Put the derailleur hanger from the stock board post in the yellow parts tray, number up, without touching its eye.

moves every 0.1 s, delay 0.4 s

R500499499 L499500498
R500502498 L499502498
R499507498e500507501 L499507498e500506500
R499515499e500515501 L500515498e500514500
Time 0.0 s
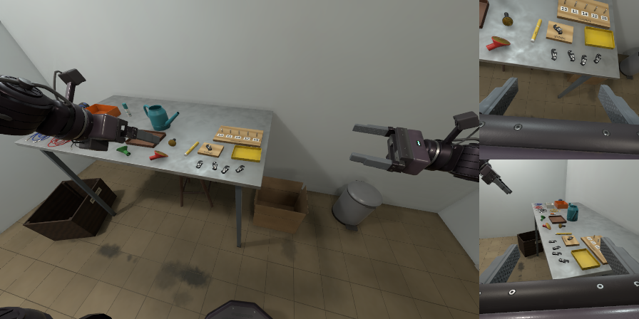C543 R574563335412509547546487588110e624588232 L432566340526573563596486478110e371542242

R500521499e500520500 L499522499e500522501
R500525499e500521499 L499526499e499528503
R499522499e500521500 L499523498e499525502
R499520498e500520501 L499520498e500521500
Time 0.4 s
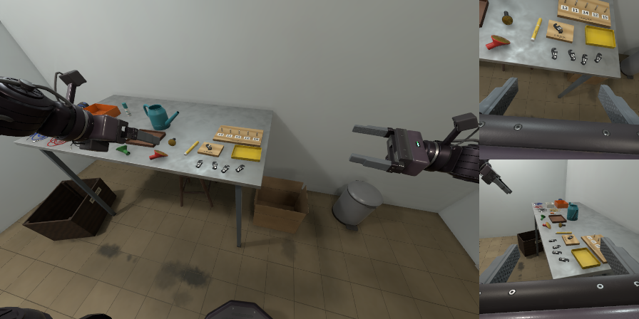C543 R574564335412509547546487588110e624587232 L432567340526573563596486478110e371541242

R500519498e500519501 L499519498e500519500
R500518498e500518501 L499518498e500518500
R500516499e501517501 L499517498e500516499
R500518499e501519501 L499519498e500519500
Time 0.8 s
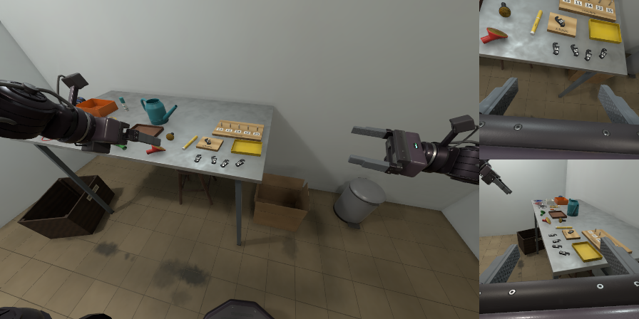C543 R574565335412509547546487588110e624587231 L432568340526573563596486478110e371543243

R500520499e500520501 L499520498e500520500
R499516499e500518502 L499516499e501514498
R499509498e501514503 L500510498e502506497
L500503498
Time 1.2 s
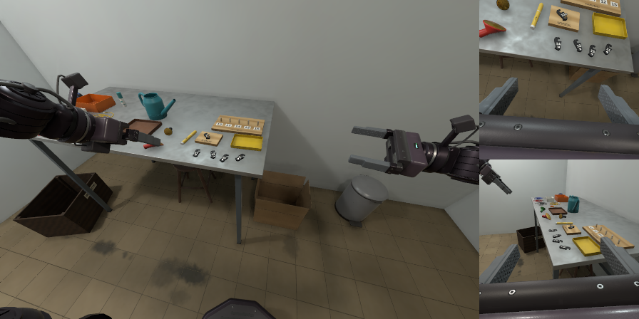C543 R575565335412509547546487588110e624587231 L432568340526573563596486478110e371543243

hold
R500499499
hold
hold
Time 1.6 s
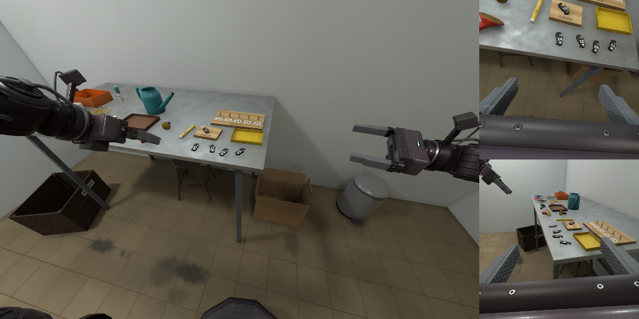C543 R574563335412509547546487588110e624588232 L432566339526573563596486478110e371541242

L500507499500500500460e499501498
L500516499500500500460e499502495
L499529503500500500460e498503493
L499540508e498509500
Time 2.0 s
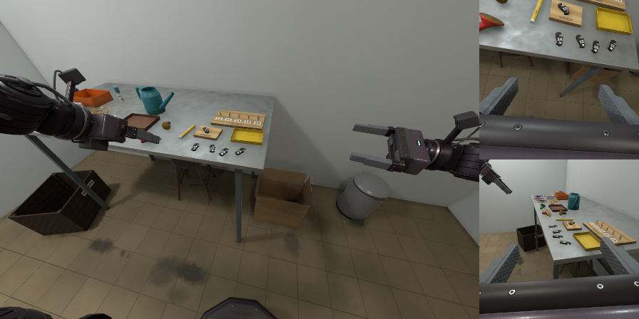C543 R574563335412509547546487588110e624588232 L432566340526573563596486478110e371541242

L504540521501500500500e498530525
L507535533501500500460e500558549
L510525537500499500460e511566559
L514513537500500500471e519548556
